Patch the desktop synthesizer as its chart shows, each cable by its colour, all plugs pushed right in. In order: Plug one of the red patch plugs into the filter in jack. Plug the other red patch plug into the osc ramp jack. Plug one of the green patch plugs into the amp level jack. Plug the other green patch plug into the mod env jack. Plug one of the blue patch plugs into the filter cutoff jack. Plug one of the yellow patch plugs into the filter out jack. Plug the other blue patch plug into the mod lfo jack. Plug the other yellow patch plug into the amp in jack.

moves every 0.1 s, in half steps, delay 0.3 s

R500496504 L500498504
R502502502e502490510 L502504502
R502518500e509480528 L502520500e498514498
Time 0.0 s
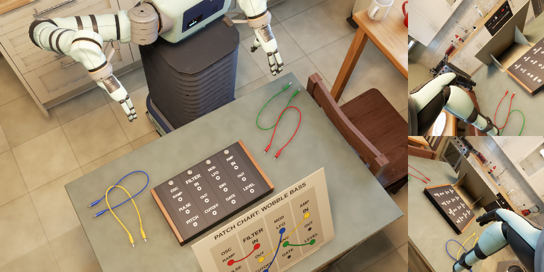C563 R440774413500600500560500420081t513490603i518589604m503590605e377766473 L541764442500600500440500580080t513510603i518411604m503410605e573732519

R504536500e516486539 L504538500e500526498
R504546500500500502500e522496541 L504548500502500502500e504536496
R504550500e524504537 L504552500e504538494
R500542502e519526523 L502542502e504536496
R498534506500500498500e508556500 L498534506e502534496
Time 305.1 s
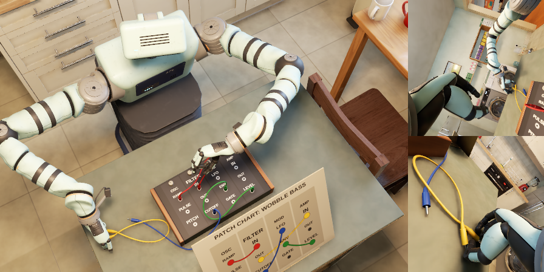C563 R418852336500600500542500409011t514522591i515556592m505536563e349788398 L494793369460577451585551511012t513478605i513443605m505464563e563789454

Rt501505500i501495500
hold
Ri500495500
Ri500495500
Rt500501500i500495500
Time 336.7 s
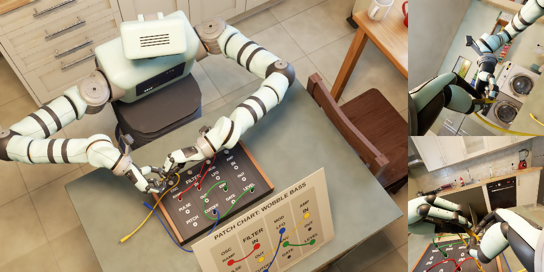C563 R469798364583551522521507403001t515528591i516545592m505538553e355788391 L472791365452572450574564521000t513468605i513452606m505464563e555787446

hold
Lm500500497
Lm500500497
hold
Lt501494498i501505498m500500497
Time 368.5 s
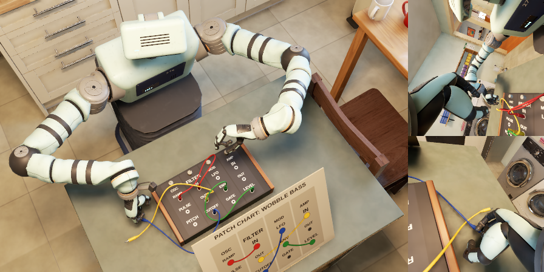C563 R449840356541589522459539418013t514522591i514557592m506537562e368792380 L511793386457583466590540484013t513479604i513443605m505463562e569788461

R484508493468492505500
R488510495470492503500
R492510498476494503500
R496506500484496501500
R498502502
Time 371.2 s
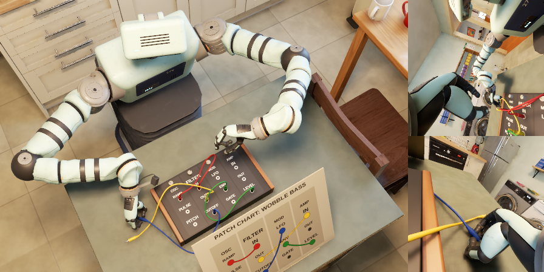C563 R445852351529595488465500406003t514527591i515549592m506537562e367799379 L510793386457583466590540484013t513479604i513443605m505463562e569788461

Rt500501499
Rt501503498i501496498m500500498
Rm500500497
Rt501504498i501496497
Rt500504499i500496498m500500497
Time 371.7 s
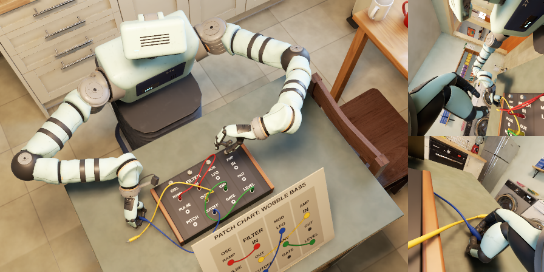C563 R445852351529595489465500406000t514530591i516543592m506537562e367799379 L511793386457583466590540484013t513479604i513443605m505463562e569788461

hold
Rm500500497
Rt500504499i501497498
Rm500500498
Ri501496498m500500498
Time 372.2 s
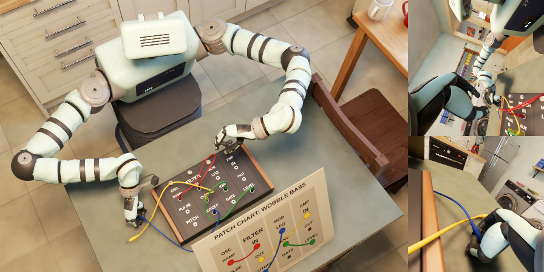C563 R445852351529595489465500406000t515531590i516540591m506537558e367799379 L511793386457583466590540484013t513479604i513443605m505463562e569788461

hold
Rt501504498
hold
hold
Rt501503499i499497498
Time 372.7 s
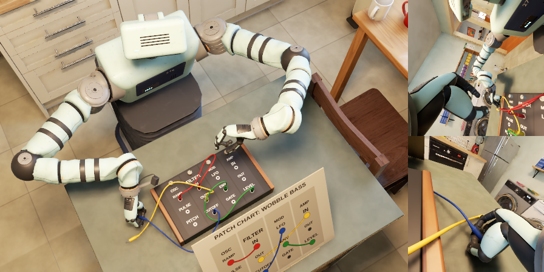C563 R445852351529595489465500406000t514532590i518540591m506537555e367799379 L511793386457583466590540484013t513479604i513443605m505463562e569788461

Rt500498499i498504499m500499502
Rt500492500i498512500m499499507
Rt500490502i498516501
Rt499492502i498514501
Rt500496500i498508500m500501503
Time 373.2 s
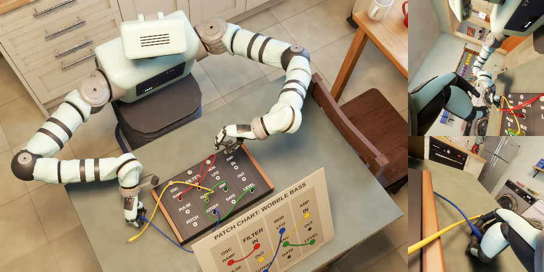C563 R445852351529595489465500406000t515531590i518541591m506537555e367799379 L511793386457583466590540484013t513479604i513443605m505463562e569788461

Rt500499499i499502500
Ri499500500
hold
hold
hold
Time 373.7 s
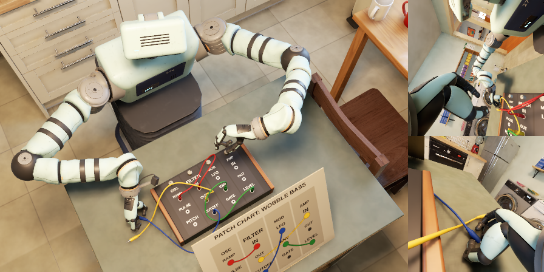C563 R445852351529595488465500406012t514522591i515557592m505537563e367799379 L511793386457583466590540484013t513479604i513443605m505463562e569788461

R498496502
R498494502
hold
R500494502
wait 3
R500498504
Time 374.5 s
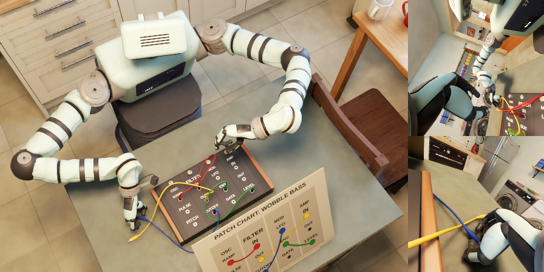C563 R445851351529595488465500406012t514522591i514557592m505537563e367799380 L510793386457583466590540484013t513479604i513443605m505463562e569788461

R500498506
R500498506
R502496506
hold
hold
hold
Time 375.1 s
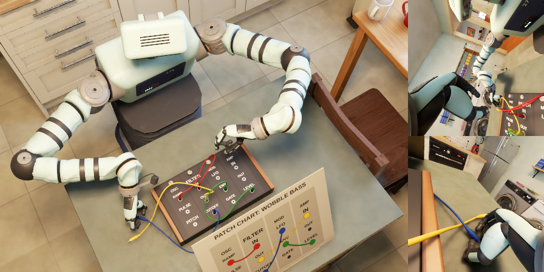C563 R445851351529595488465500406012t514522591i514557592m505537563e367799380 L510793386457583466590540484013t513479604i513443605m505463562e569788461

Rt500505500i500495500
hold
Ri501495500
Ri501495500
Ri501495500
Rt500501500i500495500
Rt500502500i500495500
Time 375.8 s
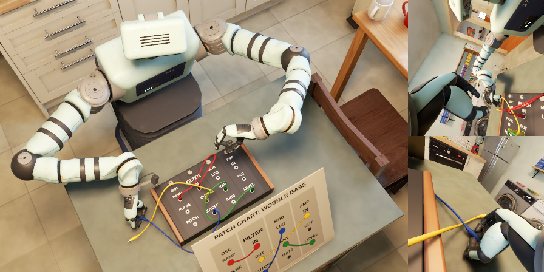C563 R445851352529595488465500406006t514526591i515553592m505537563e367799379 L510793386457583466590540484013t513479604i513443605m505463562e569788461

Rt500503500
Rt500501499i500498498m500500499
Rt501503498i501497497m500500497
hold
Rt501504498i501495498m500500497
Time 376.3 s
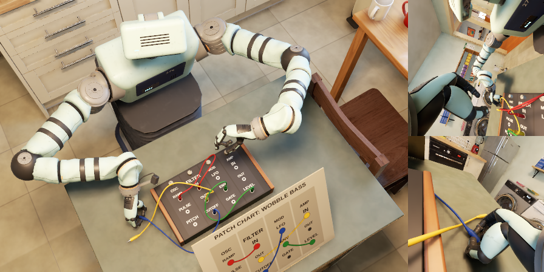C563 R445851352529595488465500406002t514528591i515547593m505537563e367799379 L510793386457583466590540484013t513479604i513443605m505463562e569788461

Rm500500497
hold
Rm500500497
hold
hold
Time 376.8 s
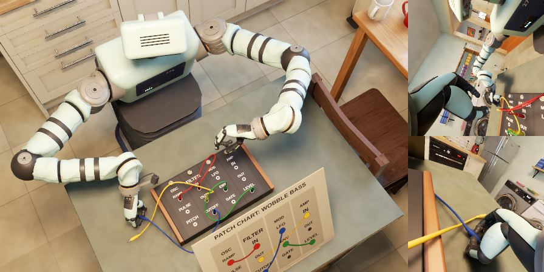C563 R445851352529595488465500406001t515528590i516546591m505537559e367799379 L511793386457583466590540484013t513479604i513443605m505463562e569788461

Rm500500498
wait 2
R500492502t500506497i501495497
R500486502t500507497i501494497m500501499
R500478502
R502472500m500501499
R502470500m500500499
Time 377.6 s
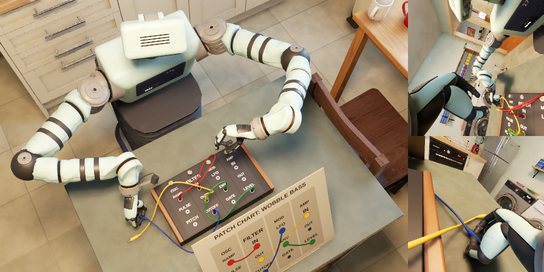C563 R445851351529595489465500406001t515528590i516546592m505537554e367799379 L510793386457583466590540484013t513479604i513443605m505463562e569788461

R500474500
R500484502
R500492502
hold
hold
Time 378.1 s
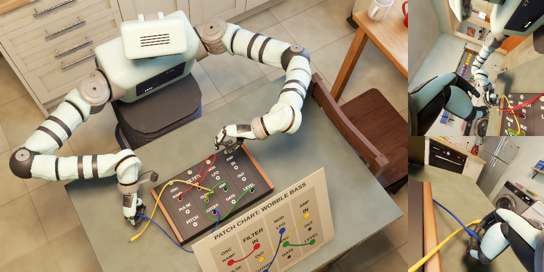C563 R446845351529595488465500406001t514529590i516546592m505538553e367796380 L511793386457583466590540484013t513479604i513443605m505463562e569788461

R504478504500498496500
R508458506500496492500e496480504
R518434509501494484500
R527416513501490476500
R539414516501486470500
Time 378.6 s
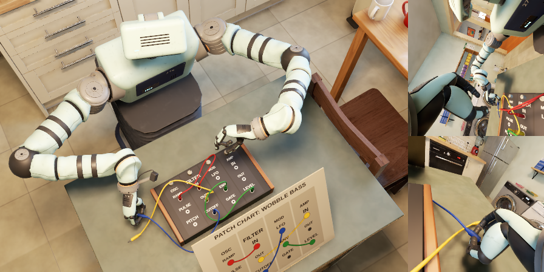C563 R446843351531595489465500406001t514529590i516546592m505538553e366795380 L511793386457583466590540484013t513479604i513443605m505463562e569788461

R551418518502486466500
R561424521500486464500
R567430525500486464500
R571436527500484466500
R575440527500484466500
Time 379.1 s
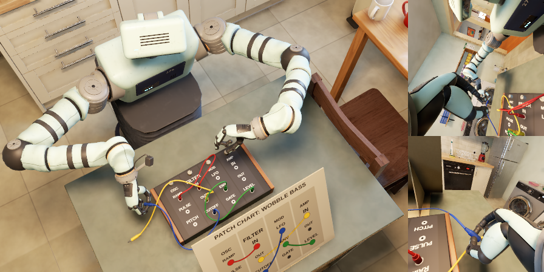C563 R456822354552585494475508403001t514529590i516546592m505538553e364789383 L510793386457583466590540484013t513479604i513443605m505463562e568788461

R579448528502486464500
R583454528502486464500
R585462528500486466500
R583472528499486468500
R567484521501490476500
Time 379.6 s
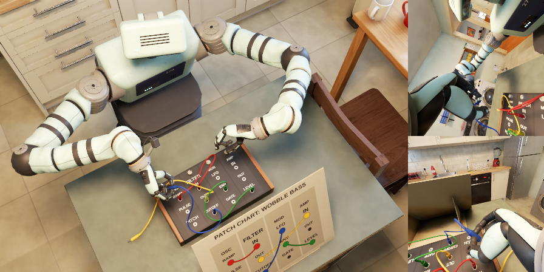C563 R477805361577564503493514401001t514529590i516546592m505538553e372790378 L510793386457583466590540484013t513479604i513443605m505463562e568788461

R545492516501494484500
R522496509
hold
hold
hold
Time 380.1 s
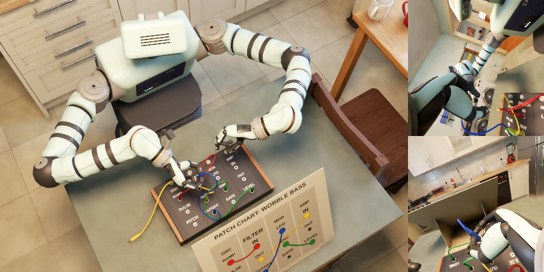C563 R497798367589544512506515401001t514529590i516546592m505538553e386795372 L511793386457583466590540484013t513479604i513443605m505463562e568788461

hold
hold
R500498502t502506498
hold
hold
R498498502
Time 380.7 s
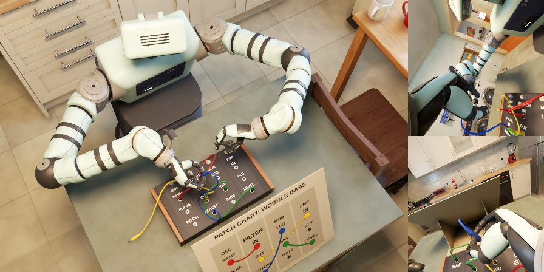C563 R497798367589543512507515401001t514529590i516546592m505538553e387796372 L511793386457583466590540484013t513479604i513443605m505463562e568788461

hold
R500496502
hold
hold
hold
hold
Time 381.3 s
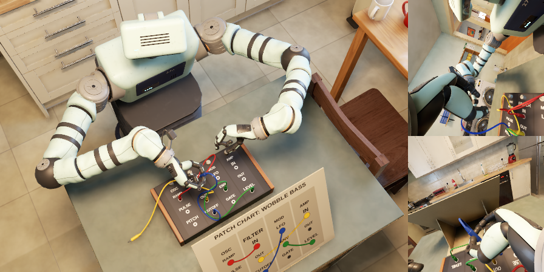C563 R497798367590543512507515401001t515529590i516546592m505538553e387796372 L511793386457583466590540484013t513479604i513443605m505463562e568788461

L487492487500500504500
L475486471502498508500
L464482456501498512500
L458482450501498516500
L464490452499498512500
L474498459500498506500
L481504469500498504500
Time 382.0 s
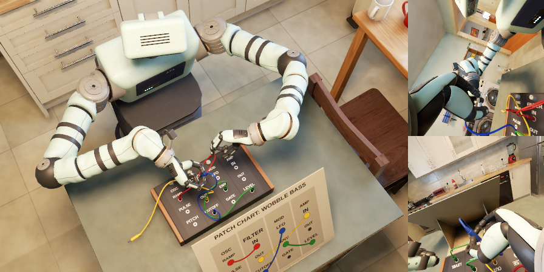C563 R498798367589543512507515401001t515529590i516546592m505538553e387796372 L506791380453581466588545485013t513479604i513443605m505463562e564789455

L487506477498498502500
L493504486
L496500492
L498498498
hold
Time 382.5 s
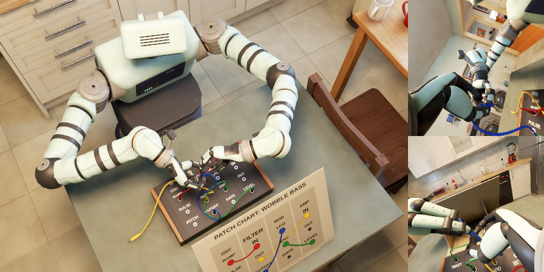C563 R497798367590543512507515401001t515529590i516546592m505538553e387796372 L499791369448578467585551486013t513479604i513443605m505463562e556790445

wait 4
L500496504
hold
hold
hold
Lt500496500i500505500
L500500504
Lt499496500i500505500
Lt499497500i500505500
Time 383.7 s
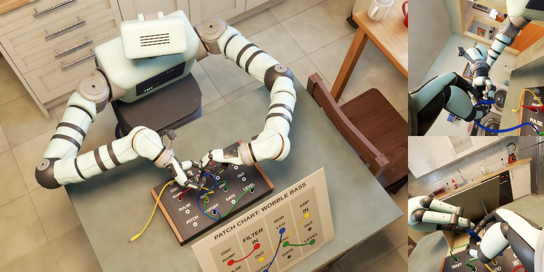C563 R497798367590543512507515401001t515529590i516546592m505538553e387796372 L498791367448578466585551486013t513479604i513443605m505463562e554790444

Lt499497500i500505500
Lt500497500i501505500
Lt500496500i501506500
Li501506500
Lt500496500
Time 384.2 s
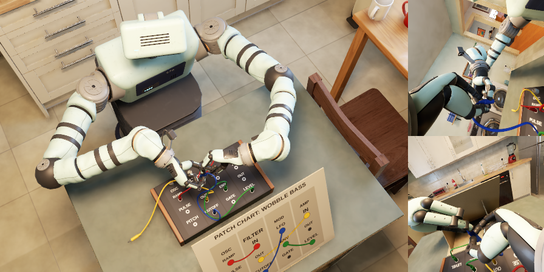C563 R497798367590543512507515401001t515529590i516546592m505538553e387796372 L499792367448578466585551486004t513473604i513450606m505463562e554790444

Lt500498499i500504498
Lt501492498i501510497m500500498
Lt501491498m500500497
hold
Lm500500497
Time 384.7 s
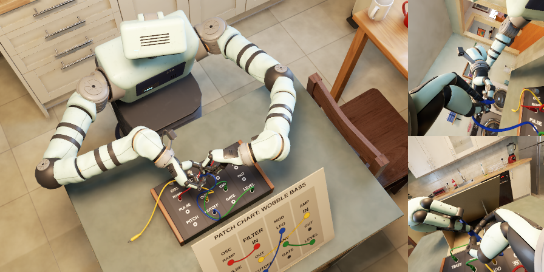C563 R497799367590543512507515401001t515529590i516546592m505538553e387796372 L499792367448578466585551486000t512471605i514456606m505463562e554790444

Rt500504498i501495497
Rt500502499i500498499
Rt500499500i500501500 Lt501491497i502509497m500500497
Rt500499500i500501500
Rt500498500i500502500
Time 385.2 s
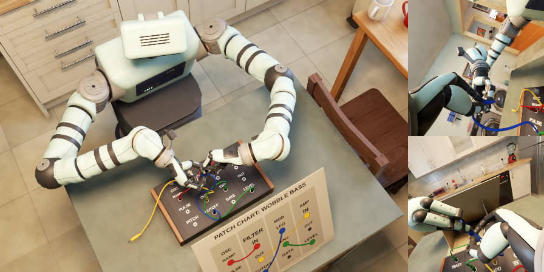C563 R497799367590543512507515401001t515528590i516546592m505538553e387796372 L499792367448578466585551486000t513471605i514456606m505463558e554790444

Rt500498500i500502500
Rt500494501i499507500m500500501
Rt500491500i499510499m500499505
Rt500494500m500498506
Rt499498500m500499506
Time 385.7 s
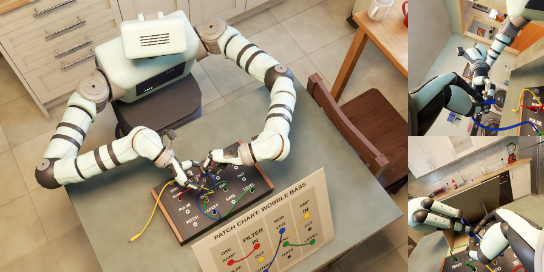C563 R497798367590543512507515401005t515526591i515549592m505538553e387796372 L499792367448578466585551486000t513471605i515457606m505463555e554790444

Rm500500505
Rt500501500
hold
Rm500500501
hold
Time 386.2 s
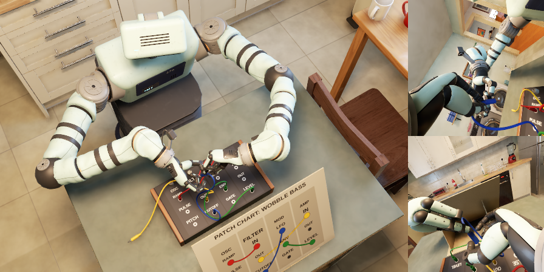C563 R497798367590543512507515401015t514520591i514559591m505536561e387796372 L499792367448578466585551486000t513471605i515457606m505463555e554790444

hold
R492494502e494492504
R484490501e484492505
R476488499
R472496495
R477524487502500502500 L503498512496500494500
R487556479506498506500 L509500522495498488500
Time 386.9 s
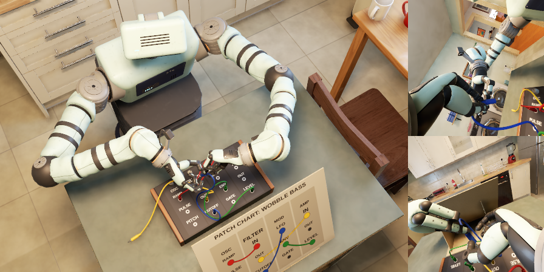C563 R495798367590543512507515401015t514520591i514559591m505536562e384794373 L499792367448578466585551486000t513471605i515457606m505463555e554790444

R497578476508498506500 L517508533491498480500
R501586474508500506500 L524518539489498471500
R501570480506500506500 L524526539487498467500
R501548488504500504500 L520534537488498465500
R500522496 L516542535488498465500
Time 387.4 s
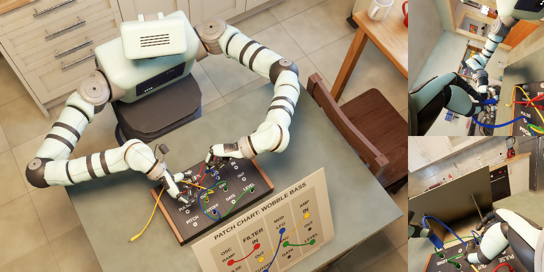C563 R491811361588545515507519402015t514520591i514559591m505536562e378799374 L502794372458582461591540485000t513471605i515457606m505463555e559789448

R500504500 L513548529487496467500
R500498502500500500500 L509556518489498473500
L505560512493500482500
L502560508
L498554506500500498500e506520500
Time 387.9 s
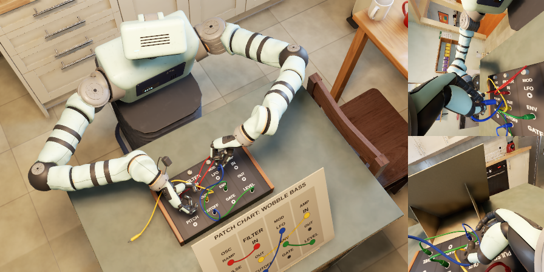C563 R491821359587547517507522403015t514520591i514559591m505536562e378805373 L507806380486585449599508485000t512471605i515457606m505463555e566785459

L494544508
L489532512
L489522512
L492510508
L496504504
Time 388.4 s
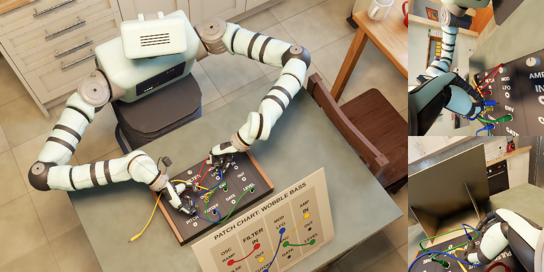C563 R491821359587547517507522403015t514520591i514559591m505536562e378805374 L507821381491584447599502485000t512471605i515457606m505463555e569789462

hold
hold
hold
L500498504506500502500
L500500502510500504500
L502504502512500507500
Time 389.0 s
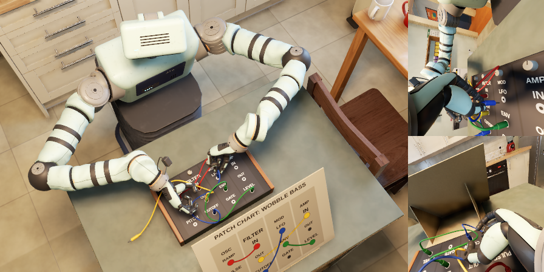C563 R491821359587547517507522403015t514520591i514559591m505536562e378805373 L506824382491584447599502485000t512471605i515457606m505463555e570791462

L502506502512500507500
L502508502
L500506502502500500500
L498502504
L498500502
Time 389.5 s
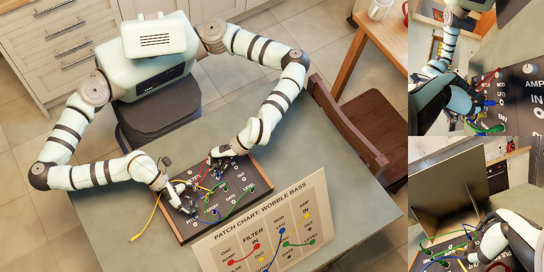C563 R491821359587547517507522403015t514520591i514559591m505536562e378805373 L506826382487588455599507485000t512471605i515457606m505463555e569792460

L500500502
hold
hold
hold
hold
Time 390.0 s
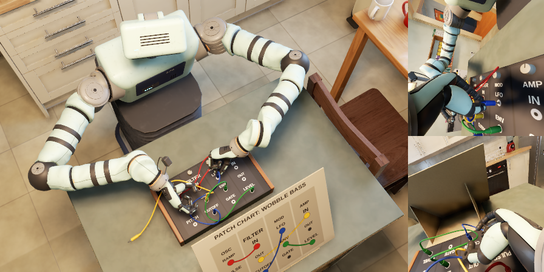C563 R491821359587547517507522403015t514520591i514559591m505536562e378805374 L506827382487589456599508485000t512471605i515457605m505463555e569793460

hold
hold
hold
hold
hold
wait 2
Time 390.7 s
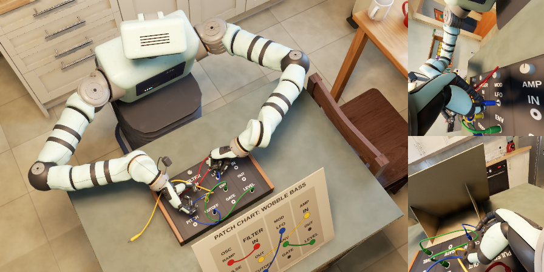C563 R491821359587547517507522403015t514520591i514559591m505536562e378805374 L506827382487589456599508485000t512471605i515457605m505463555e569793460

hold
hold
hold
hold
hold
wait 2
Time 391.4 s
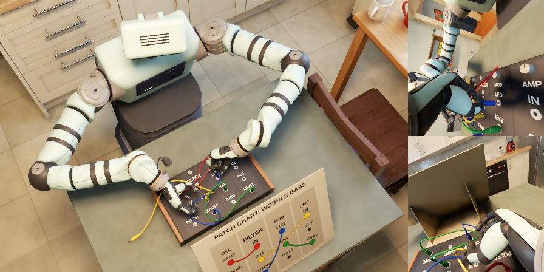C563 R491821359587547517507522403015t514520591i514559591m505536562e378805374 L506827382487589456599508485000t511471605i515457605m505463555e569793460

hold
hold
hold
hold
hold
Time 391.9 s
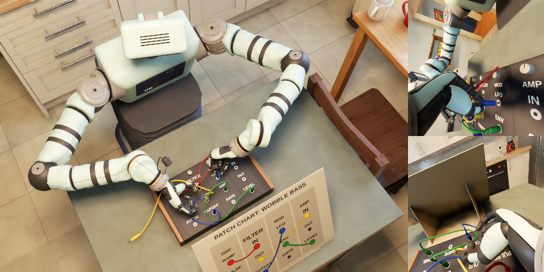C563 R491821359587547517507522403015t514520591i514559591m505536562e378805374 L506827382487589456599508485000t511471605i515457605m505463555e569793460

hold
L500500502
L500502502
L500504502
L500506502
